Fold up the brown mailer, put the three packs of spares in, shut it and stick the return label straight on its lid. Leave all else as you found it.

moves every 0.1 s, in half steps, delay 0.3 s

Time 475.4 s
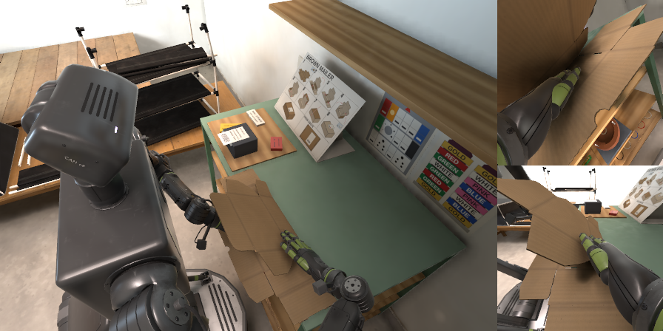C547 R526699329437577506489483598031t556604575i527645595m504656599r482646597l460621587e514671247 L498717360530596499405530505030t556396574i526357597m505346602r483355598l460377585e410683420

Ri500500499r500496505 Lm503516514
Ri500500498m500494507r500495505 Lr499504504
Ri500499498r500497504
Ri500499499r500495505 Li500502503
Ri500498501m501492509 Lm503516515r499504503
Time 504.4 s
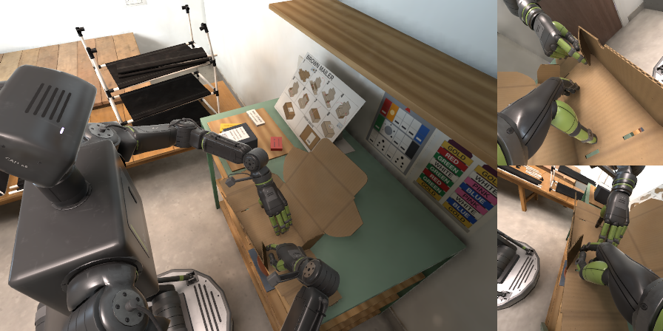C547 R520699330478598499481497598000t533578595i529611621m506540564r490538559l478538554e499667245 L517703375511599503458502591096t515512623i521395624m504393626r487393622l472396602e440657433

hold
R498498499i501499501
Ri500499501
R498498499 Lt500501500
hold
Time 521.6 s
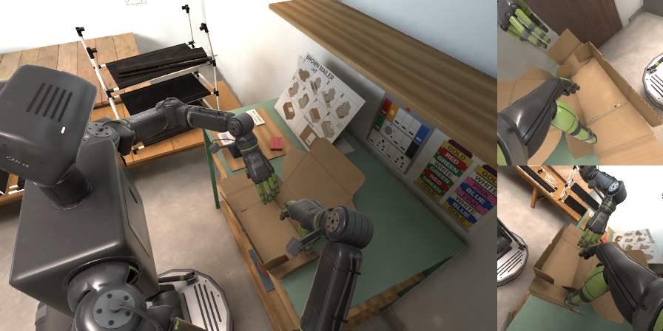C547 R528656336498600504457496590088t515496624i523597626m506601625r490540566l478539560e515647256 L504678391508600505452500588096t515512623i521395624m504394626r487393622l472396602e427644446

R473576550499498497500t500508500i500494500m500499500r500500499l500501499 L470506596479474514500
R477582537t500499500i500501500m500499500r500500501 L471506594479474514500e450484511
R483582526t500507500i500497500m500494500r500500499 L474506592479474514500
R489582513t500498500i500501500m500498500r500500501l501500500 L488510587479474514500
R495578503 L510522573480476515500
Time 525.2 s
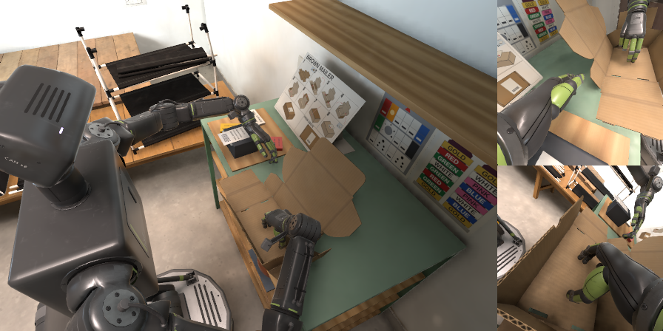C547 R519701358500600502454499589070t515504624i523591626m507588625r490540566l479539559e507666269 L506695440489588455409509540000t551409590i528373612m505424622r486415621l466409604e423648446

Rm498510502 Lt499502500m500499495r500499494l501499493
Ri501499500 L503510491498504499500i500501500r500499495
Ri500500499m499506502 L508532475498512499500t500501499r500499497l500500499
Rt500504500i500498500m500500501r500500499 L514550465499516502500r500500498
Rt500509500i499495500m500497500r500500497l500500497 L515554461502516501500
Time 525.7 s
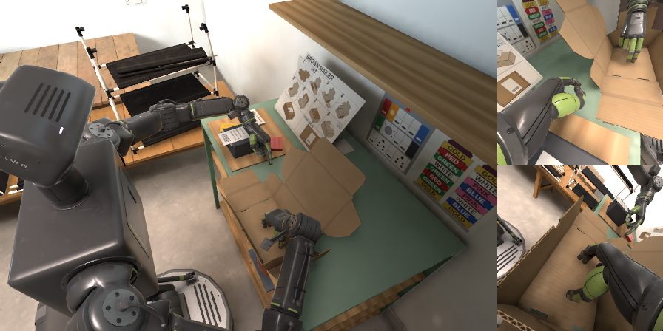C547 R519701358501600501454499589070t515504625i524590625m506588625r490540566l479539559e507666269 L506695440489588455409509540000t533421595i529390621m506460566r490463562l478463555e423648446

Rt500508500 L508534456500514500500e520510485
Rt500506500i500497500m500498500r500500497 L488510448502510501500
Rt500504500m500500501r500500497l500500498 L473496436499506502500
Rt500502500i500499501l500501498 L468474445504500495500
Rt500501500i499499501m499501501r500501498 L471460448511498487500
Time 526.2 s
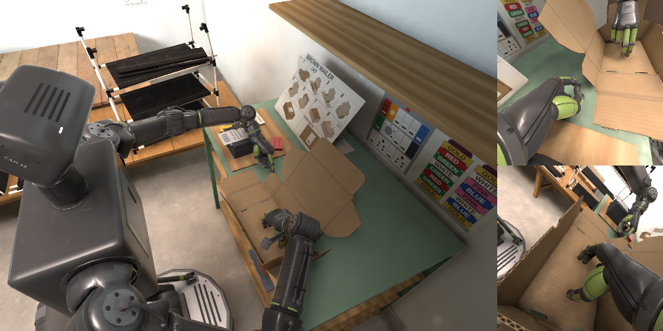C547 R519701358501600501454500589067t515506625i524589625m507587625r490540564l479540557e507666270 L509703433485589457414509550000t533422594i529390621m506459564r490463558l478463554e430651442

Rt499500500i499500501r500501500l500500501 L480464439515498480500
Rt500499500m499502501r500501501 L493476432515498473500
Rr500500502 L508486431517498468500
Rr500500502l501500502 L518494439520500466500i501497499
L523500451523502470500
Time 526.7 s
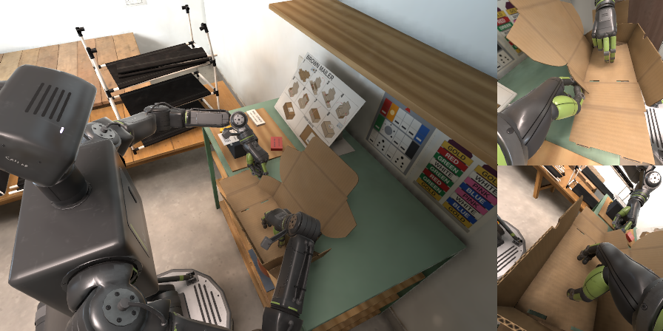C547 R519701358500600501454499589065t515507625i524588625m507587625r490541561l478540555e507666270 L503699418491593465415511552000t533422594i528391622m506459564r490463558l478463554e415650447

Rt500498500r500500502 L525504464525502470500i501496499
Rl500499501 L524506472527502471500
L525508477528500472500i501497499
L528510480530498474500i501498499
L524508485523498480500
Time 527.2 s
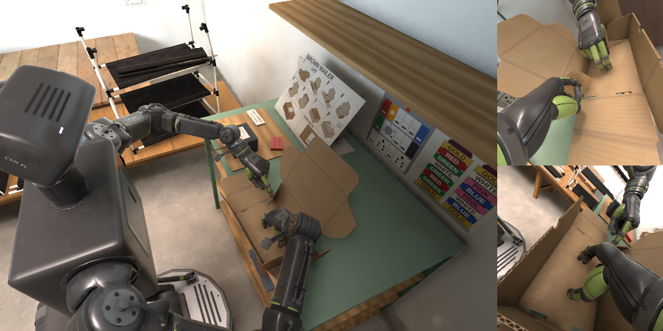C547 R519701358500600501454499589065t515507625i524589626m506587625r490541563l479540558e507666270 L508698404517597484420524556000t533422594i528391622m506459564r490463558l478463554e411652447

hold
hold
L500498500502500501500i499500500
hold
Li499501500
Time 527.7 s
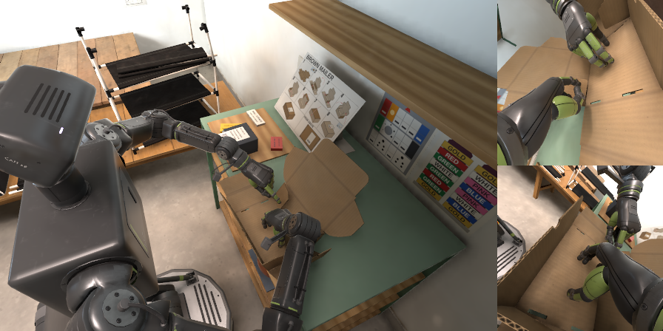C547 R519701358500600501454499589066t515507625i524589626m506587625r490541564l479539558e507666270 L515700400535593504425526561000t533422594i530389621m506459564r490463558l478463554e412656445

L487482500497494503500
L462452500493486508500i499501501
L444428503489486509500i499501501
L441424506487492508500
L436444510488504504500
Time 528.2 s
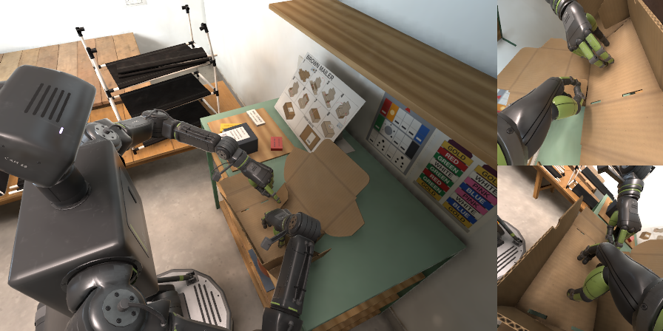C547 R519701358500600501454499589066t515507625i524589626m506587625r490541564l479539558e507666270 L514698400535594504424525560000t533422594i529389621m506459564r490463558l478463554e412655445

L427476511491520497500
L422500512490530492500
L425506511489532490500
L423508508489530490500
L422510501489524490500i501500500
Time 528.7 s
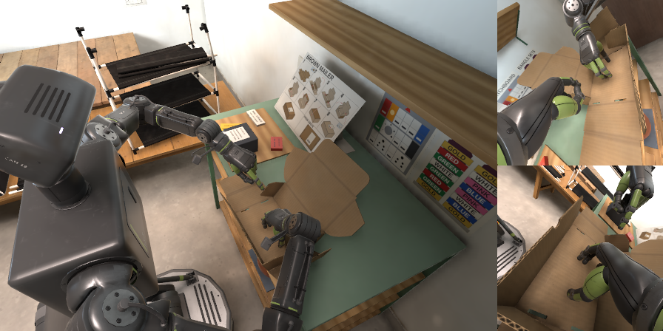C547 R519701358500600501454499589066t515507625i524589626m506587625r490541564l479539558e507666270 L497684402531595495423528557000t533422594i528390622m506459564r490463558l478463554e396643451

L420514494489518490500
L423516491488512492500
L427518491490508492500
L445536494497500497500
L465558499503490503500
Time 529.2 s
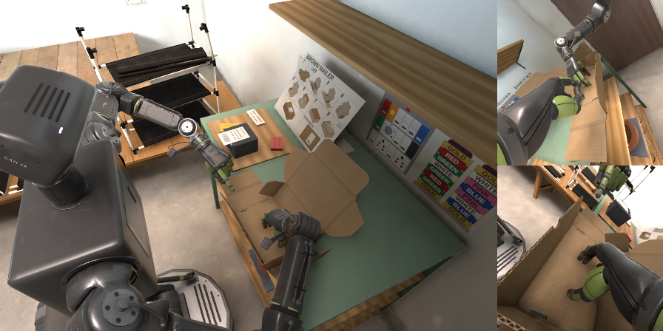C547 R519701358500600501454499589066t515507625i524589626m506587625r490541564l479539558e507666270 L475686402537590479441541570000t533422594i529390622m506459564r490463558l478463554e378629451

L484568499508484509500
L502564501511484510500
L512558502511484510500
L523536508507484511500
L535508516502486513500e520516504
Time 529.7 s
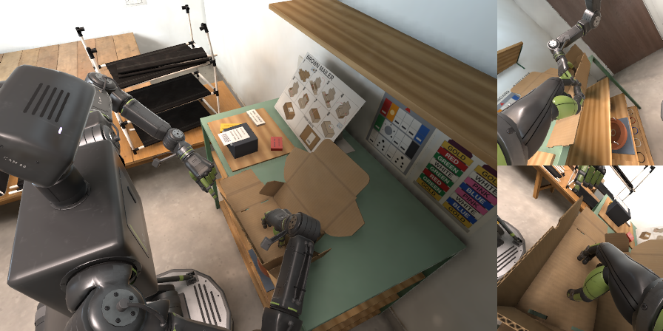C547 R519701358500600501454499589066t515507625i524589626m506587625r490541564l479539558e507666269 L462698401538590479439541567000t533422594i529390622m506459564r490463558l478463554e373623450

L544488521499488516500e523510506
Rr500500501 L546484520493488521500
L551482513489488526500
L552482501486492529500i499499499
L552482490484494528500i498499499
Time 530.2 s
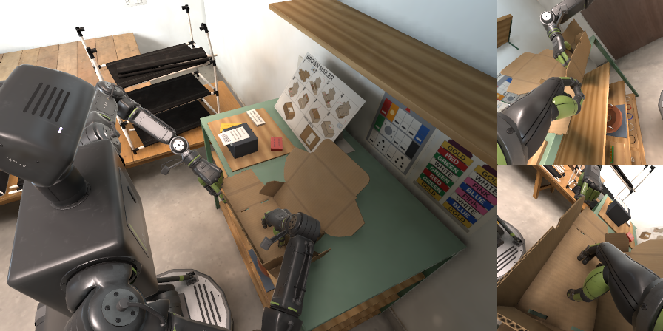C547 R519701358500600501454499589066t515506625i524589626m506587625r490541564l479539558e507666269 L470705405529595487425531559000t533422594i530390622m506459564r490463558l478463554e379632451

L547482478484494530500i498498499
L542484468484494530500
L537486458485496531500
L531490451491500528500i500497499
L524494447499510523500
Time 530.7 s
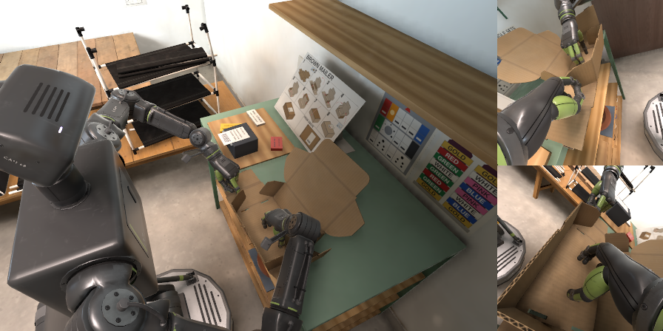C547 R519701358500600501454499589066t515506625i524589626m506587625r490541565l479539558e507666269 L482701403504596474415517551000t533422594i528392622m506459564r490463558l478463554e394641451

L518498453506520513500i500497499
L512500464510526501500i501497499
L507502473513528494500
L503504478513530487500
L501504484508526488500i501500500
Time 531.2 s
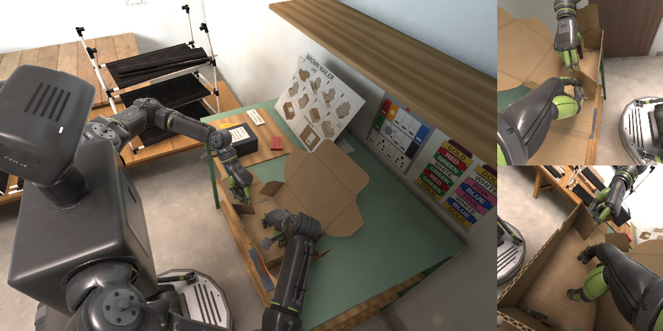C547 R519701358500600501454499589066t515506625i524589626m506587625r490541565l479539558e507666269 L488699391484594471417503555000t533422594i528390621m506459564r490463558l478463554e408647449

L501502492504514493500
Li501501500
hold
hold
Li501501501
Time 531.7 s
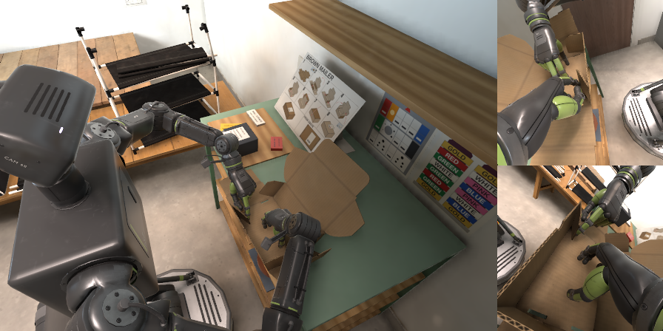C547 R519701358500600501454499589066t515506625i524589626m506587625r490541565l479539558e507666270 L489700387486597482431503572000t533422594i528388621m506459564r490463558l478463554e414649448

L509488509500498500500
L527466528498494499500i501502501
L536448544492490497500
L524444554481488494500i500501500
L501452553471488492500i499499500
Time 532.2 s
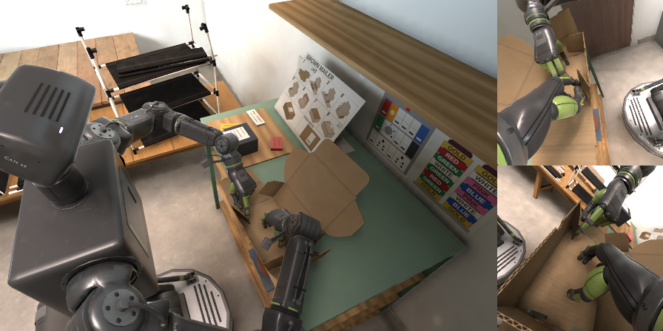C547 R519701358500600501454499589066t515506625i524589626m506587625r490541565l479539558e507666270 L489699388486597482431503572000t533422594i529389621m506459564r490463558l478463554e414649448

L478472541466488493500
L465488530465486497500
L458494524465486499500
L454500517463484498500
L448514504465484497500
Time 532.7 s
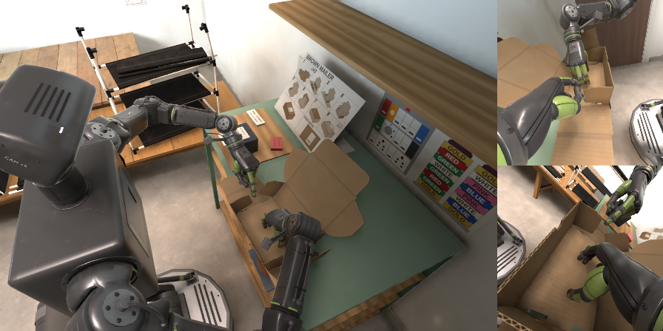C547 R519701358500600501454499589066t515506625i524589626m506587625r490541565l479539558e507666269 L492687399494593463424520562000t533422594i529390622m506459564r490463558l478463554e406645450

L441530493465482499500e432492494
L436540483466480499500
L439544482468480500500
L447538480473482499500
L455534483477484499500
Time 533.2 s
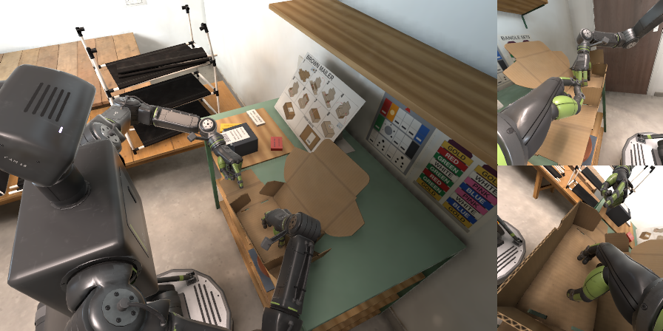C547 R519701358500600501454499589066t515506625i524589626m506587625r490541565l479539558e507666269 L479689402504576436417539541000t533422594i529390622m506459564r490463558l478463554e388644450

L460532480479482499500e449532470
L466534480483476501500e435548453
L466536480486470504500e428548443
L467538479486468504500e427544434
L469540479489466503500e427548421
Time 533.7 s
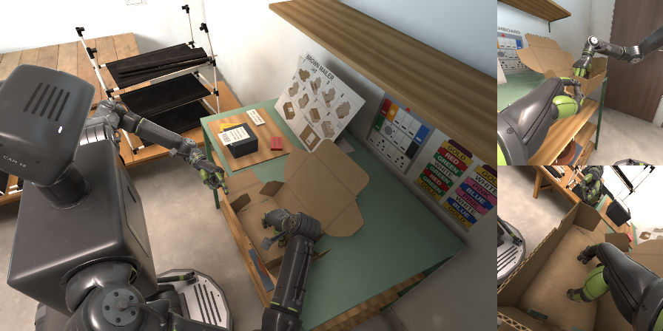C547 R519701358500600501454499589066t515506625i524589626m506587625r490541565l479539558e507666269 L466699396518559421413547515000t533422594i529390622m506459564r490463558l478463554e374647445

L475538481489464503500e428550406
L480538483488464504500e435550396
L491536489489464507500e449546394
L499536496492462510500e463540397
L506534500492464510500e474536401
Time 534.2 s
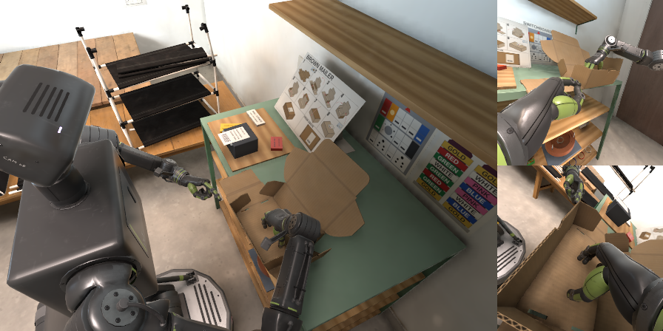C547 R519701358500600501454499589067t515506625i523589626m506587625r490541565l479539558e507666269 L458710391543549424413545479000t533422594i529390622m506459564r490463558l478463554e351663419

L516530503494466511500e489536412
L530520510497474509500e506532445
L537508514498484506500e515524480
L526500511e514512496
L509500503e504502499
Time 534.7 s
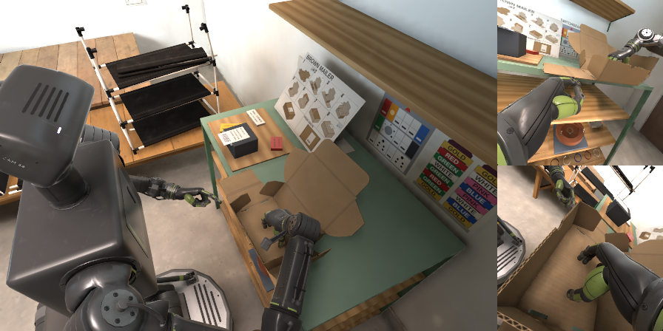C547 R519701358500600501454499589067t515506625i523589626m506587625r490541565l479539558e507666269 L459718391561548437421536451000t533422594i529390622m506459564r490463558l478463554e346671398

hold
hold
hold
hold
L504500501
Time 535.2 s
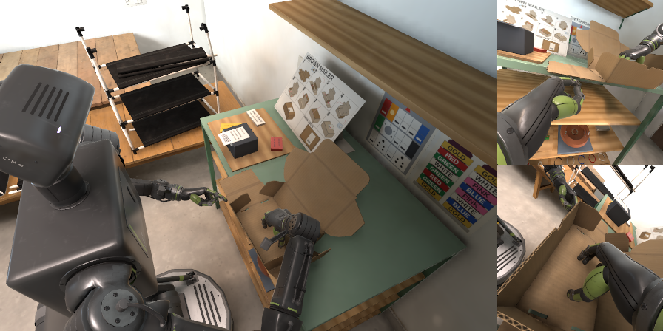C547 R519701358500600501454499589067t515506625i523589626m506587625r490541565l479539558e507666269 L464719393564549441423534445000t533422594i529390622m506459564r490463558l478463554e348674395

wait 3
L523500508501496503500
L539494515501494504500e522514518
L533470515501498503500
L516444509502504501500
L509432511506514500500i500500499
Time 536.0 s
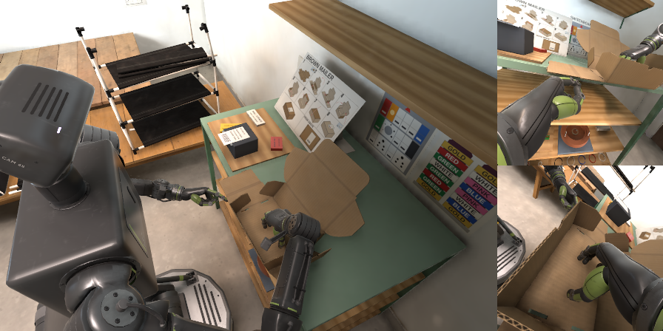C547 R519701358501600501454499589067t515506625i523589626m506587625r490541565l479539558e507666269 L465719394564550442424533445000t533422594i529390622m506459564r490463558l478463554e350675396

L510432516510522501500
L513434517513528500500i501498499
L516436516515532501500i502498499
L519440513516534503500
L520444509515536505500i502498499
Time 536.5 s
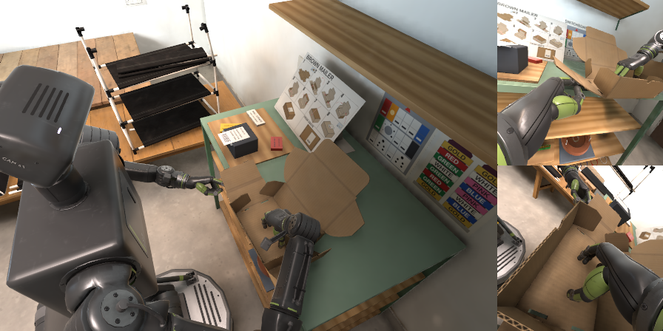C547 R519701358500600501454499589067t515506625i523589626m506587625r490541565l479539558e507666269 L470704398557554438418535455000t533422594i527392622m506459564r490463558l478463554e353664419

L524446504515536505500
L527448502515536505500i502498499
L528454497517536506500i502498499e562458548
L531460489520534504500e559486530
L535464482520532504500i501499500e559512518
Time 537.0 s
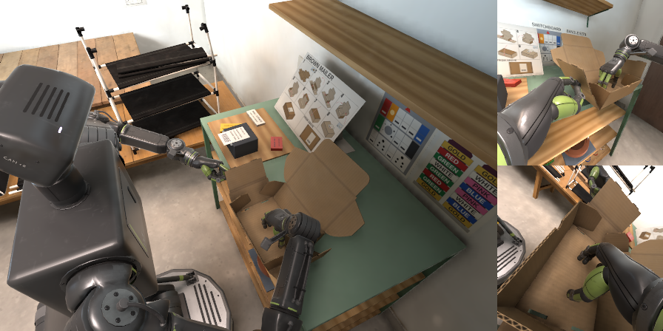C547 R519701358500600501454499589067t515506625i523589626m506587625r490541565l479539558e507666269 L474689401534565432407536488000t533422594i528391621m506459564r490463558l478463554e367645442

L542468476518532504500
L548478470516530508500
L549488461518526510500
L545504460519522513500i500498500
L537522464519518513500
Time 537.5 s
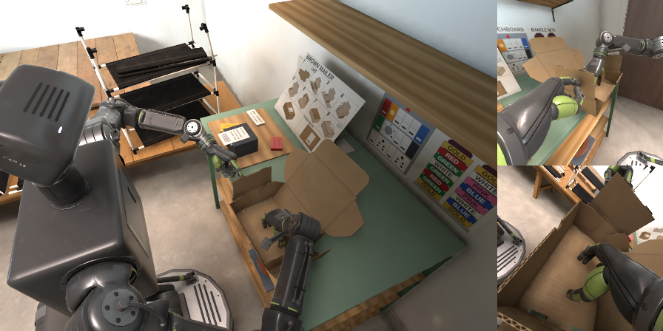C547 R519701358500600501454499589067t515506625i524589626m506587625r490541565l479539558e507666269 L482681397509577436407530523000t533422594i530390621m506459564r490463558l478463554e386649447

L528536473521512513500i499498499
L518542483523506512500i499497499
L511530493516504508500i497498499
L504514499507500504500i496503501
hold
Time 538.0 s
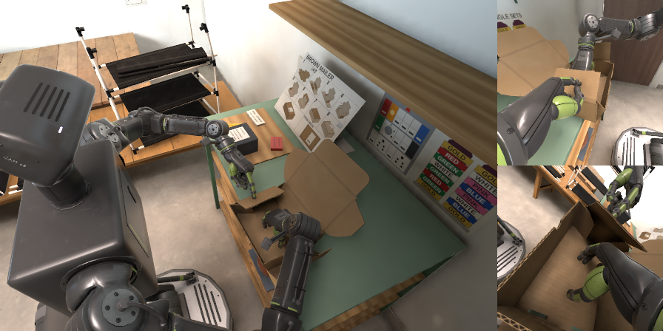C547 R519701358500600501454499589067t515506625i524589626m506587625r490541565l479539558e507666269 L491684389491585448410516541000t533422594i531388621m506459564r490463558l478463554e403655446

Li495506502
Li494505502
L499506502
hold
Li493505503
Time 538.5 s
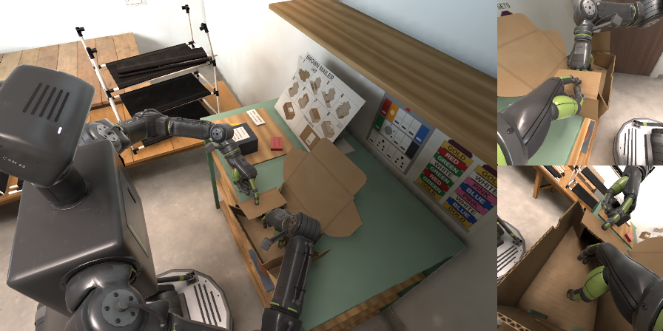C547 R519701358500600501454499589067t515506625i523589626m506587625r490541565l479539558e507666269 L492688388488588454411511544000t533422594i534385619m506459564r490463558l478463554e406656445

Li492506503
Li492507503
Li491509504
Li491510504
L499506504i491510504
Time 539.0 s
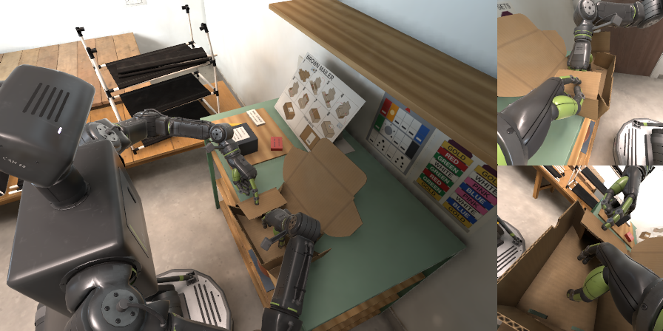C547 R519701358500600501454499589067t515506625i523589626m506587625r490541565l479539558e507666269 L492688388488588454411511544000t533422594i533385619m506459564r490463558l478463554e406656445

L488484517492496497500i490511504
L474458534480492489500i490512504
L456454555482490485500i495510503
L441468571490490486500i497506502
L433492581497496482500
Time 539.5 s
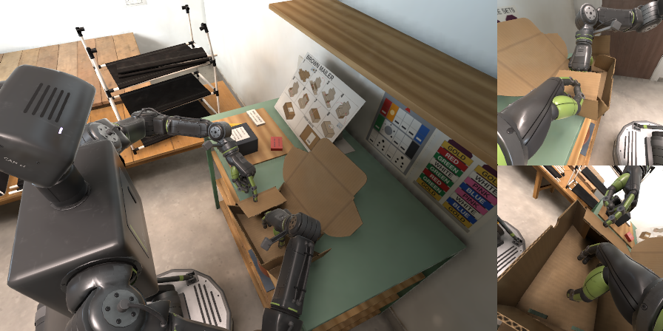C547 R519701358500600501454499589067t515506625i524589626m506587625r490541565l479539558e507666269 L490685390492586450410516542000t533422594i525392622m506459564r490463558l478463554e404656446

L429514580503504480500i504495499
L429518554508514477500i506491497
L431508517511522478500i507492497e452424505
L451488475517522480500i504495498e478418510
L475474443523514482500
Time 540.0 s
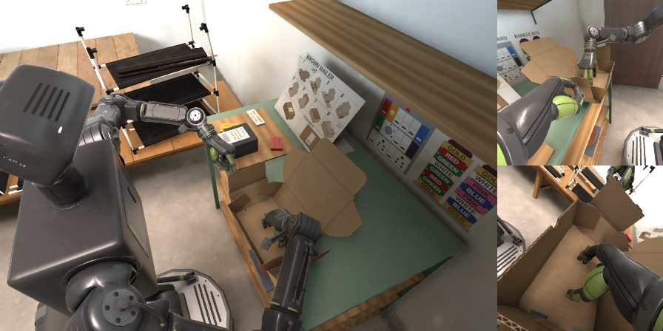C547 R519701358500600501454499589067t515506625i524589626m506587625r490541565l479539558e507666269 L474682409507584446414532539000t533422594i523397624m506459564r490463558l478463554e380642449

L496470429523504487500i501499500
L509470429520498492500
L518470434517494493500
L532476449509486497500
L549484472498474506500
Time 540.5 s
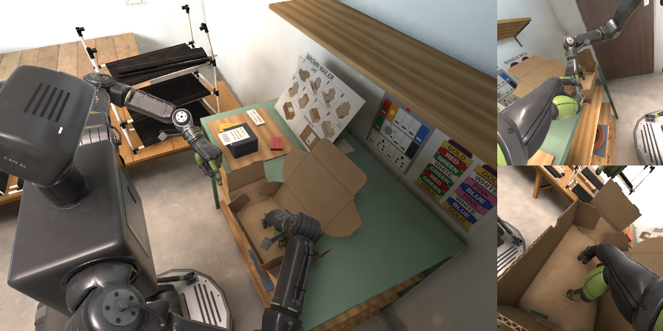C547 R519701358500600501454499589067t515506625i524589626m506587625r490541565l479539558e507666269 L466678399514591461425536555000t533422594i529390621m506459564r490463558l478463554e374622450

L561492489490466511500
L561494493487464513500
L559496492487464513500
L559496494487462513500
L556498495489462513500
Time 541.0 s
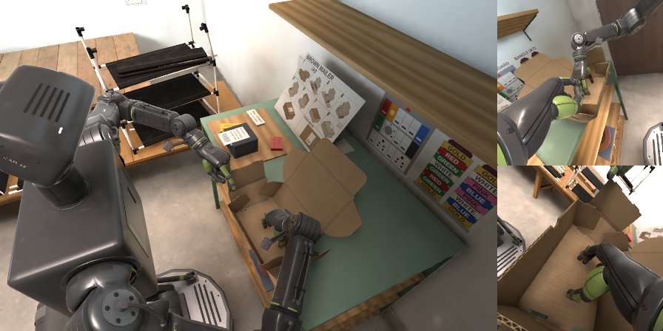C547 R519701358500600501454499589067t515506625i524589626m506587625r490541565l479539558e507666269 L477674390518592465414532540000t533422594i529390621m506459564r490463558l478463554e379639449

L554500497489464513500
L551500498487464513500
L549500497487464513500
L547500497490464511500
L545502498490464511500
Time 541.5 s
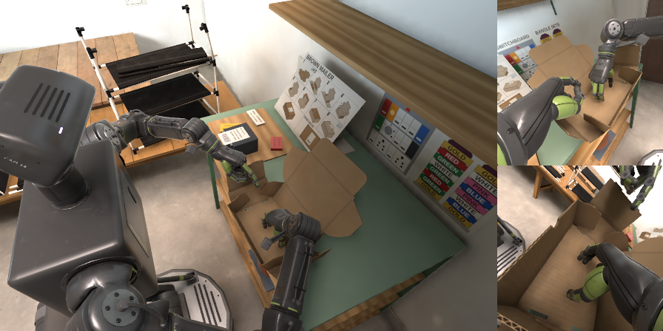C547 R519701358500600501454499589067t515506625i524589626m506587625r490541565l479539558e507666269 L492673389519590461403523506000t533422594i529390621m506459564r490463558l478463554e394657445

L540504499487464513500
L540504499487464513500
L539504498489466513500
L534504499489466513500
L524502497492474510500
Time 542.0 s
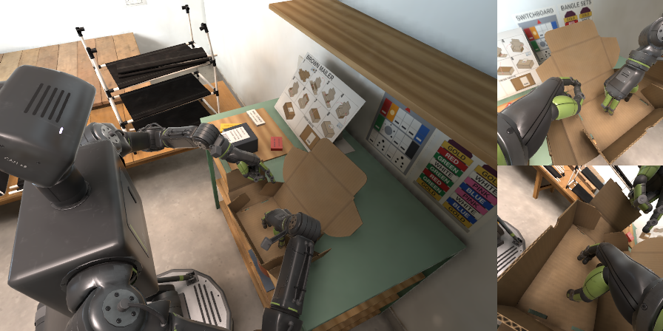C547 R519701358500600501454499589067t515506625i524589626m506587625r490541565l479539558e507666269 L505674388523587457406509468000t533422594i529390621m506459564r490463558l478463554e411669436

L511502497497488503500
hold
hold
hold
hold
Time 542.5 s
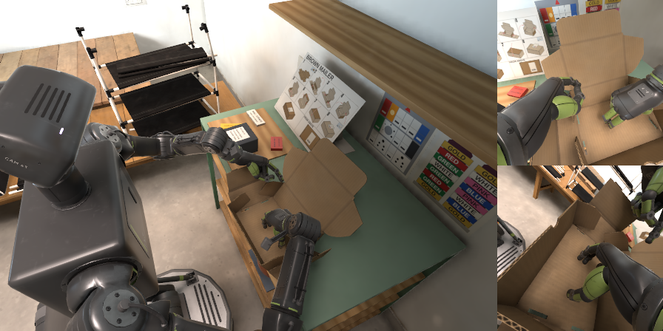C547 R519701358500600501454499589067t515506625i524589626m506587625r490541565l479539558e507666269 L510675388525586457413501451000t533422594i529390621m506459564r490463558l478463554e419672431

hold
L499498502
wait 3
Lt500503504i500499499m500500501
Lt500523522i498493496m500498515r500500505l500500502
Lt495564532i495487491m499477542r499492535l501502517
Lt487596516i493487491m499436548r497455556l497480546
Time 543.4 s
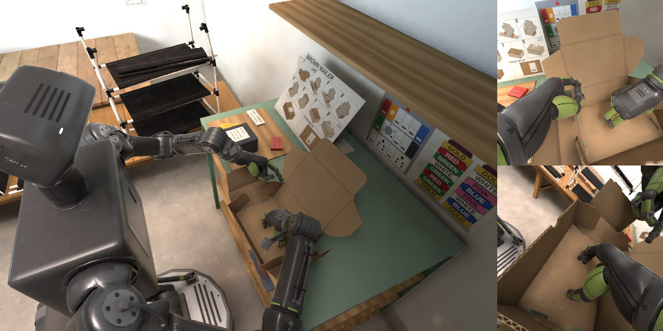C547 R519701358500600501454499589067t515506625i524589626m506587625r490541565l479539558e507666269 L510675388525587457413501451000t533422594i529390621m506459564r490463558l478463554e419672431

Lt483590492i494487490m499421530r496417542l493435543
Lm499432502r497421514l491413511
Lt495525484r501453493l493436488
Li500498498m500487494l499473483
Lm500496498r501490494l500492492
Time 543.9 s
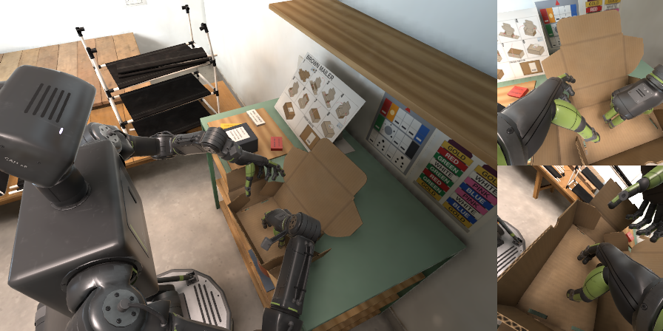C547 R519701358500600501454499589067t515506625i524589626m506587625r490541565l479539558e507666269 L510675388525587457413501452096t517529613i521372609m504383614r486391614l472405604e419672431

Ll501495494
hold
Lt498499500i500501501m500501501r500499500l500499499
L497512497t499499500
L493530496499500502500
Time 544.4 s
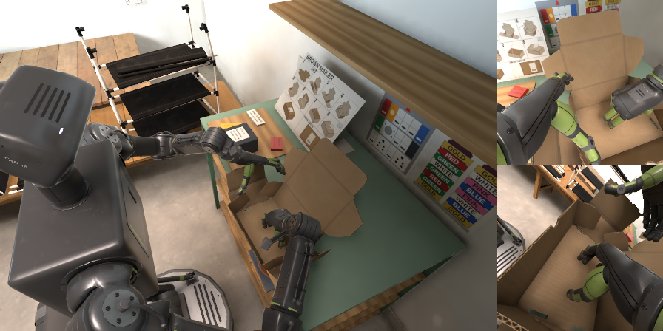C547 R519701358500600501454499589067t515506625i524589626m506587625r490541565l479539558e507666269 L510675388525587457413501451096t516537607i521370607m504370608r487370605l470376585e419672431

L491544495
L492546497499500502500
L494540498496500505500
L498526499495500509500
L497516497495500509500
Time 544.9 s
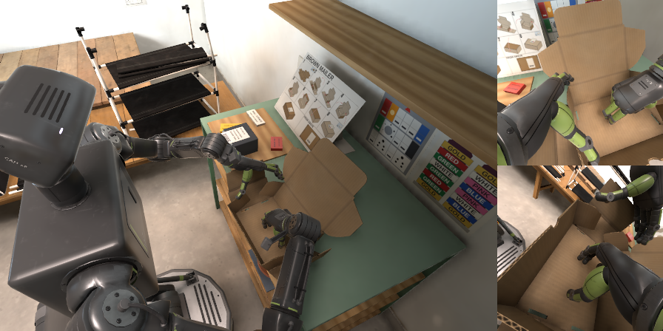C547 R519701358500600501454499589067t515506625i524589626m506587625r490541565l479539558e507666269 L509682387524587456413500452096t516536607i521371608m504371609r487370605l470376584e416674430

L494510494496502507500
L485508487499504504500
L478504478499506502500
L472504476499506502500
L473506480498506506500m498500500
